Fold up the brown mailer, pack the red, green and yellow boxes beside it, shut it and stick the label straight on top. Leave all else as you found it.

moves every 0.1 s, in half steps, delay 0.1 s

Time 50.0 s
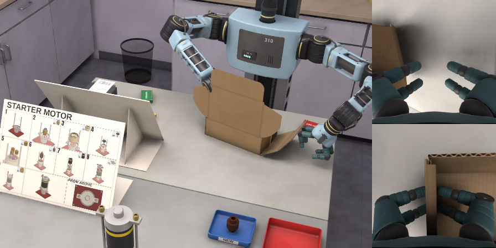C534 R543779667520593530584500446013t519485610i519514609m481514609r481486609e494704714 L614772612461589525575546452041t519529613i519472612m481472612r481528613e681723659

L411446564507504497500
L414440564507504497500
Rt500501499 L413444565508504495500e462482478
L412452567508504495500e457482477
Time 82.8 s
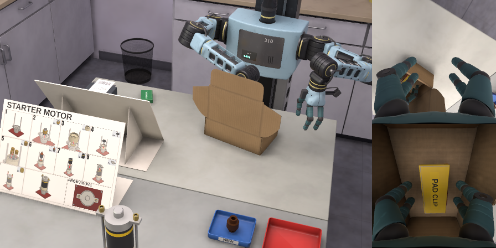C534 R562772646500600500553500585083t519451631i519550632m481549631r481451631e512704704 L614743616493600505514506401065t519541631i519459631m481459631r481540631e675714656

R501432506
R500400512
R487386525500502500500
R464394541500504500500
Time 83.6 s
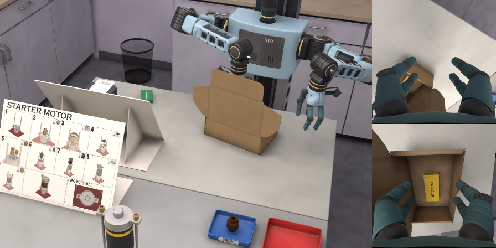C534 R550750657500600499556501583083t519451631i519550632m481549631r481451631e500692716 L614743616493600505514506401065t519541631i519459631m481459631r481540631e675714656

R385490590503512499500
R383490586502516501500
R376492575502524501500
R371494564502530501500
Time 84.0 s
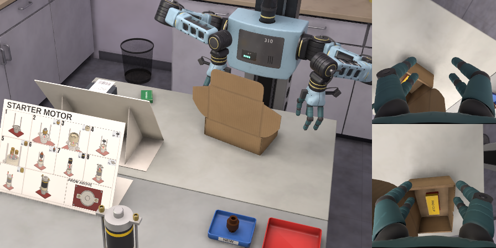C534 R532748669500600498562501578083t519451631i519550632m481549631r481451631e485692731 L614743616493600505514506401065t519541631i519459631m481459631r481540631e675714656

R367496555503536499500
R365496551504540500500e450520589
R367500555504542500500
R372502563502544501500
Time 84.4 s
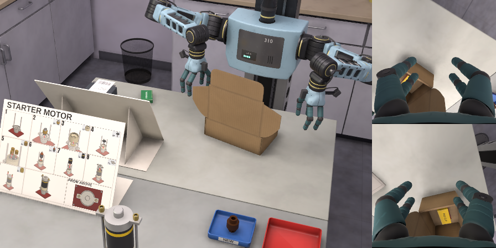C534 R511747677501600499577500564083t519451631i519550632m481549631r481451631e475696746 L614743616493600505514506401065t519541631i519459631m481459631r481540631e675714656

R379508574502544501500
R384512585502546501500
R386514589502546501500
R388516592502546501500
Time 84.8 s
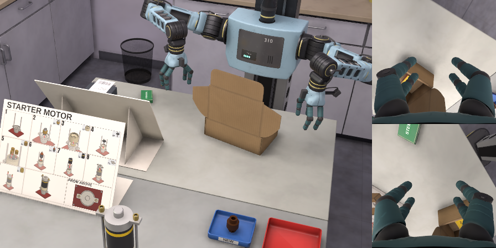C534 R495748687501600499588500547083t519451631i519550632m481549631r481451631e471701758 L614743616493600505514506401065t519541631i519459631m481459631r481540631e675714656

R388516592502546501500
R390516594502546501500
R390516594503546502500
R396516588503544502500
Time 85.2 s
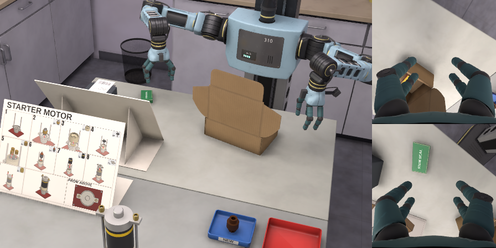C534 R475751703501600499598499521083t519451631i519550632m481549631r481451631e469713778 L613743616493600505514506401065t519541631i519459631m481459631r481540631e675714656

R425512566503532502500
R456508539
R484504518
hold
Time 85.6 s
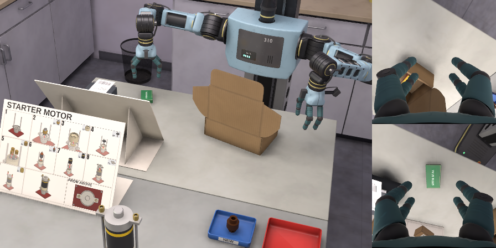C534 R466752711501600499600500507083t519451631i519550632m481549631r481451631e470718785 L613743616493600505514506401065t519541631i519459631m481459631r481540631e675714656

hold
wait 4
R503498499
hold
hold
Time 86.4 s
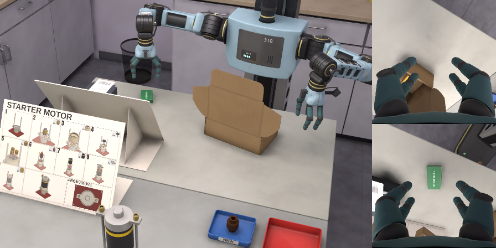C534 R466752711500600500600500507083t519451631i519550632m481549631r481451631e470718785 L613743616493600505514506401065t519541631i519459631m481459631r481540631e675714656

hold
R504540498500502500500t500505500i500497500m500496500r500504500
R506580494
R505608496t500505500r500504500
R504610498t500505500i500497500m500496500r500504500
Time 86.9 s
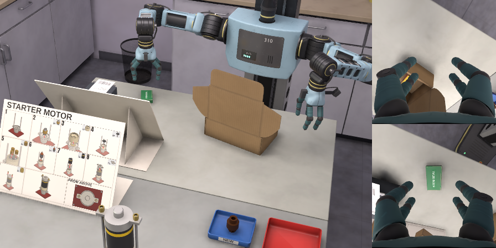C534 R466757710500600500600500506078t519454631i519548632m481547631r481453631e470718785 L614743616493600505514506401065t519541631i519459631m481459631r481540631e675714656

R502596501t500505500i500497500m500496500r500505500
R502580501t500505500i500497500m500496500
R502558504t500505500i500496500m500496500r500505500
R501538503t500505500m500496500r500505500
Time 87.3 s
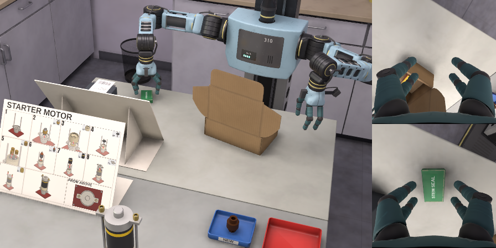C534 R466773710500600501600500506069t519460631i519545632m481543631r481457631e470721786 L613743616493600505514506401065t519541631i519459631m481459631r481540631e675714656

R501522503t500505500i500496500m500496500r500505500
R502510501t500505500i500496500m500495500r500505500
Rt500505500i500496500r500505500
Rt500505500i500496500m500495500r500505500
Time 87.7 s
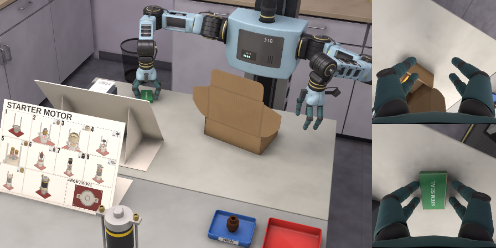C534 R466778710500600500600500506059t519466631i519541632m481539631r481463631e470722786 L613743616493600505514506401065t519541631i519459631m481459631r481540631e675714656

Rt500505500i500496500m500495500r500505500
Rt500505500i500496500m500495500r500505500
Rt500505500i500496500m500495500r500505500
R502494501t500499500i500495500m500500499r500505500
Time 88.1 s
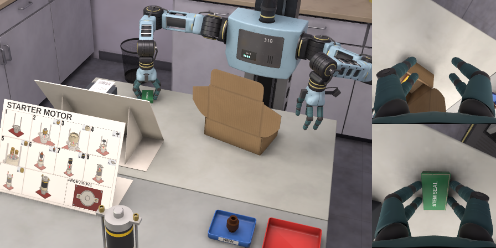C534 R466778710500600500600500506050t519471631i519537632m481534631r481468631e470722786 L613743616493600505514506401065t519541631i519459631m481459631r481540631e675714656

R502480501t500499500i500500499r500505500
R502462501t500506498i500491498m500490498r500509498
R501430503t500514497i500482496m500480496r500518495
R502408501t500518495i500473494m500472493r500526492
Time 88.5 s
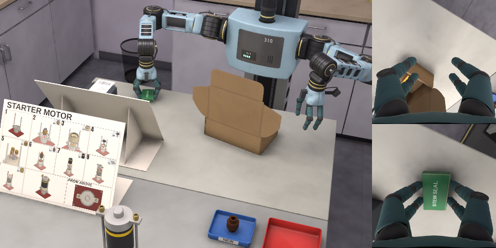C534 R466775710500600500600500506046t519473631i519535631m481533631r481471631e470721786 L613743616493600505514506401065t519541631i519459631m481459631r481540631e675714656

R502420501i500474494r500525492
R502450501
hold
hold
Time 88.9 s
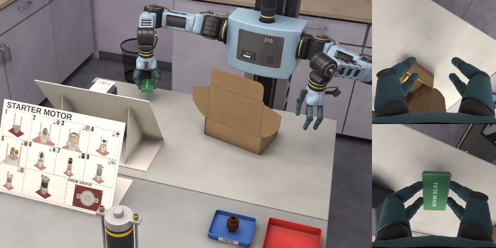C534 R466764710500600500600500506043t519474631i519534631m481532631r481472631e470720786 L614743616493600505514506401065t519541631i519459631m481459631r481540631e675714656

hold
hold
R522466484500490500500
R546434465500482500500
R571418445500470500500
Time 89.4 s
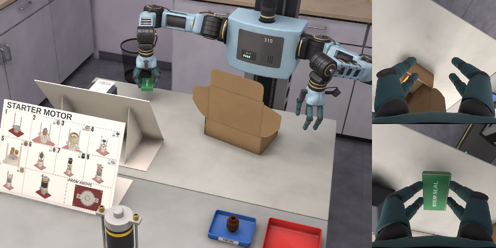C534 R467763709500600500600500507043t519474631i519534631m481532631r481472631e470720785 L613743616493600505514506401065t519541631i519459631m481459631r481540631e675714656

R588426433500464500500
R601448424500460500500
R609466418498456499500
R613478416498454499500e509446394
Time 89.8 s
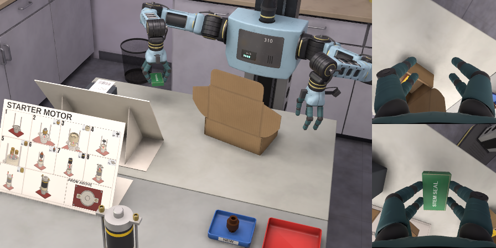C534 R481751698499600501596500527043t519474630i519534631m481532631r481472631e468710770 L614743616493600505514506401065t519541631i519459631m481459631r481540631e675714656

R614482414498454499500e515450391
R616486415498454499500e524450389
R618488419498454499500e531458389
R624492430499454497500e537464393
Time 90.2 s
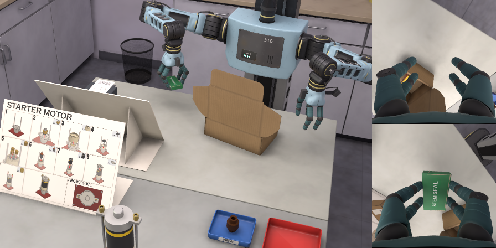C534 R496748686499600500588501547043t519474630i519534631m481532631r481472631e470704757 L613743616493600505514506401065t519541631i519459631m481459631r481540631e675714656

R629498440499456497500e541470398
R632502449499458497500
R635504453498460499500
R634506450498464499500
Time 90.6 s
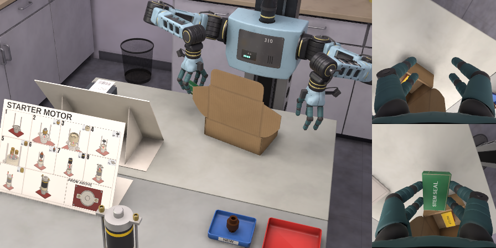C534 R518748675499600501573500568043t519474630i519534631m481532631r481472631e478698737 L614743616493600505514506401065t519541631i519459631m481459631r481540631e675714656

R631506444497468498500
R624508432497476498500
R618508424497482498500
R613510416498486499500
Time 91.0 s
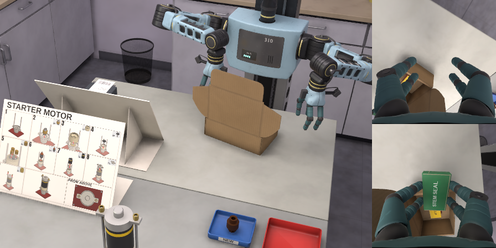C534 R536748667499600501562500579043t519474630i519534631m481532631r481472631e486696725 L614743616493600505514506401065t519541631i519459631m481459631r481540631e675714656

R611512412498488499500
R607524414498490499500
R596540421497492498500
R567574441
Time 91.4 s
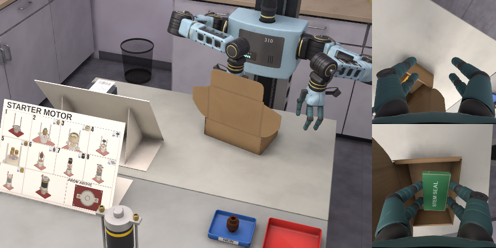C534 R553750654499600502556499583043t519474630i519534631m481532631r481472631e503697711 L614743616493600505514506401065t519541631i519459631m481459631r481540631e675714656

R535600461
R510596480
R500574493
R496542500
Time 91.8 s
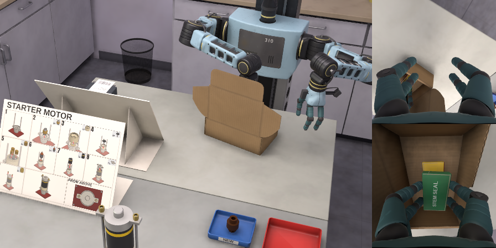C534 R562763646500600501554499584043t519474630i519534631m481532631r481472631e512704704 L614743616493600505514506401065t519541631i519459631m481459631r481540631e675714656

R499520502
hold
hold
hold
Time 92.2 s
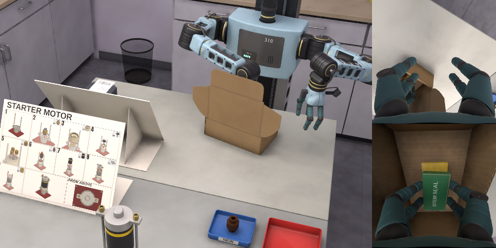C534 R562768645500600500554500584043t519474630i519534631m481532631r481472631e512707703 L614743616493600505514506401065t519541631i519459631m481459631r481540631e675714656

hold
R498498503
hold
Rt500508498i500487498m500486497r500512497
Rt500499500i500499500m500499500r500499500
R499490502t500498500i500502500m500502500r500498500
R499476502t500496500i500504500m500504500r500496500
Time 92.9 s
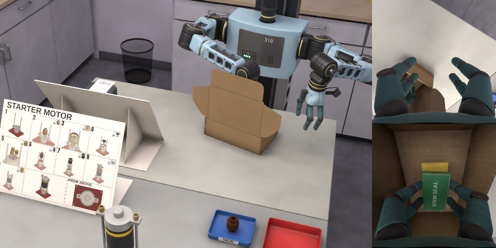C534 R562768645500600500554500584046t519473631i519535631m481533631r481471631e511706703 L614743616493600505514506401065t519541631i519459631m481459631r481540631e675714656

R500450504t500491500i500507500m500507500r500492500
R500416512t500490500i500507500m500507500r500492500e505460510
R485402526t500494500i500502500m500502500r500495500e489450521
R461412546i500497500m500499500
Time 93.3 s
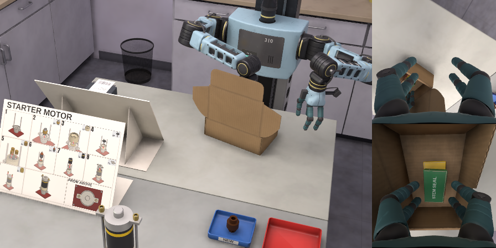C534 R562760646500600500554500584062t519464631i519541631m481539631r481464631e512704704 L614743616493600505514506401065t519541631i519459631m481459631r481540631e675714656

R432436566
R412460579m500498500
R400478586i500498500
R395486590
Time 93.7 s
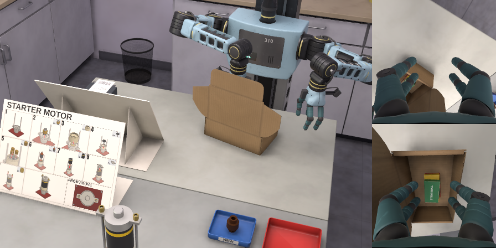C534 R552750655500600499554501584059t519463631i519538631m481538631r481463631e502697711 L614743616493600505514506401065t519541631i519459631m481459631r481540631e675714656

R393490588
R391488585501498498500
R385484579499498494500
R381478571495500490500
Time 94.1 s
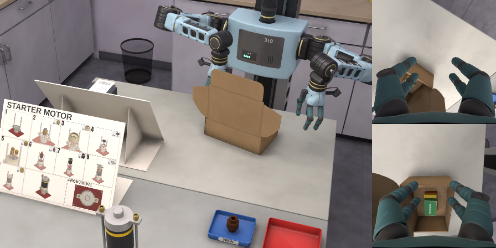C534 R533748669501600498554501584058t519463631i519537631m481537631r481463631e483697729 L614743616493600505514506401065t519541631i519459631m481459631r481540631e675714656

R379472551493500486500
R378464527489500484500
R382460491486500484500e468518565
R392456457483500486500e486508534
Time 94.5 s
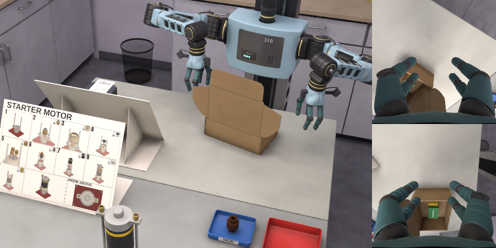C534 R515743674510599492554501584058t519463631i519537631m481537631r481463631e473702745 L614743616493600505514506401065t519541631i519459631m481459631r481540631e675714656

R415460448483500489500
R448474459
hold
hold
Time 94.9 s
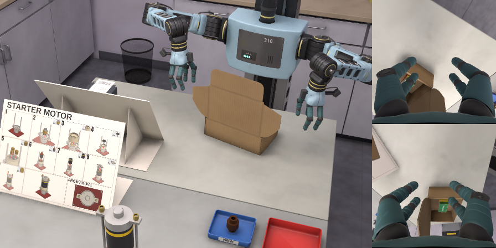C534 R504738667515598486554504584058t519463631i519537631m481537631r481463631e473702746 L614743616493600505514506401065t519541631i519459631m481459631r481540631e675714656

R499498502
hold
hold
R499498494500498500500t500512500i500488500m500488500r500512500 L494496491499512502500t500488500i500512500m500512500r500488500
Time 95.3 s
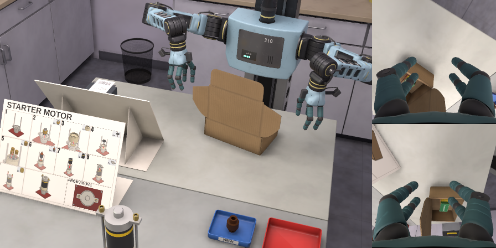C534 R504738667515598485554504584058t519463631i519537631m481537631r481463631e473702746 L614743616493600505514506401065t519541631i519459631m481459631r481540631e675714656

R496498488501498498500 L486492481498522506500
R493500481t500512500i500488500m500488500r500512500 L480490473497532508500t500488500i500512500m500512500r500488500
R492500478504498498500t500503500i500495499m500495499r500505499 L476490468499536509500t500496500i500504500m500504500r500496500
R491500477t500508498i500487497m500487497r500513497 L476490468497538508500t500495500i500508499m500508499r500492499
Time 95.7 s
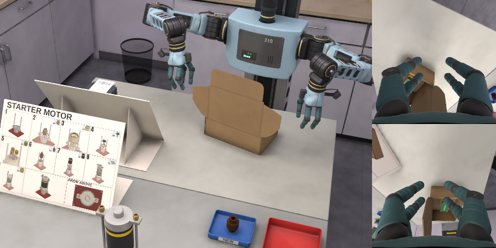C534 R503738664516598487553503585034t519475631i519525631m481526631r481475631e474702743 L611742612490599506500506400041t519528631i519471631m481471631r481529631e672714655

R492500478504498498500t500502500i500495499m500496499r500505499 L476490468497538508500t500496500i500505500m500505500r500495500
R495498478t500507498i500489497m500489497r500511497 L476488468496538509500t500496500i500505500m500505500r500495500
R500498478501498498500t500498501i500504501m500503501r500496501 L476488468496538509500t500495499i500507499m500507499r500493499
R504498479m500504502 L476488468496538509500t500490497i500516495m500516495r500484495
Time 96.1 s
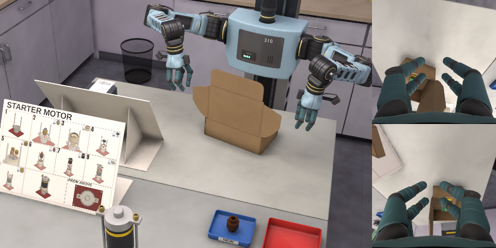C534 R502738660517598489552501585020t519480630i519517629m481517629r481483629e476702739 L607740607487599507479505402031t519523631i519477631m481477631r481523631e666713652

R510500480i500506502r500494502 L477490469496538509500t500498500i500504499m500504499r500496499
R515500484 L477490469496538509500t500503501i500496501m500496501r500504501
R519500486500500500500 L473490471496536509500
R521498490 L459490486497532508500t500503501
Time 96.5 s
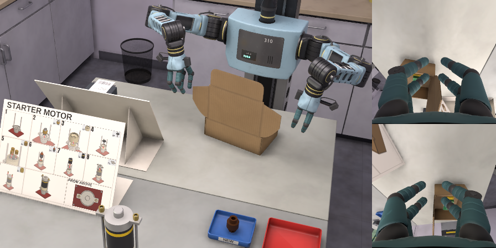C534 R504738657517598489552500586029t519477631i519523631m481523631r481477631e477701737 L604739602484598509461502408024t519521630i519481630m481481630r481519630e661712651

R521498490 L447492502498526506500
L453494510
L470496509499508502500
hold
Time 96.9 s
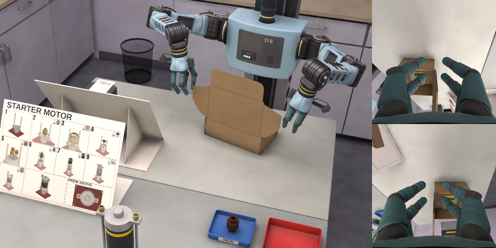C534 R506738656517598489552500586030t519477631i519523631m481523631r481477631e478701734 L596738602483598511449501414030t519523631i519477631m481477631r481522631e653711649

hold
hold
hold
R533500486t500504500i500495500m500494500r500505500 L468500520499502502500t500495500i500504500m500505500r500496500e488494500
R564500470501502498500 L439500539499504502500
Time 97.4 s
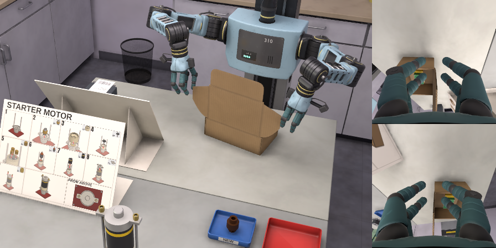C534 R507738655517598489552500586030t519477631i519523631m481523631r481477631e478701734 L596738602482598511449500414030t519523631i519477631m481477631r481522631e653711649

R583500460t500504500r500505500 L423498550t500495500i500504500r500495500
R575500460t500504500i500495500m500494500r500505500 L429498547t500495500i500504500m500505500r500496500
R552498474498502499500t500504500i500495500m500494500r500505500 L451498533t500495500i500504500m500505500r500496500
R530498486t500504500m500494500r500505500 L472500522t500495500i500504500r500496500
